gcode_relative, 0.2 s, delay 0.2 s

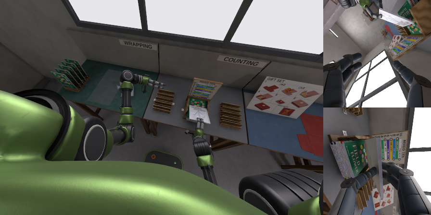R 421 -167 986, 98 -1 -21, 21 0 98, 0, tips 0 -7 143, 12 11 146, -12 10 147. L 550 128 1127, -4 -100 -2, 72 -1 -69, 70, tips 0 44 145, 12 -43 146, -12 -43 146. Base. Camera 94 16 1693, 45 12 -88, 25 -97 0

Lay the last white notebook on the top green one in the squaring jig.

T1 G91 G1 X11.1 Y-2.1 Z-24.1 A0.2 B1.2 C0.2 S0.0
T2 G91 G1 X0.0 Y0.0 Z0.0 A0.0 B0.0 C0.0 S69.9
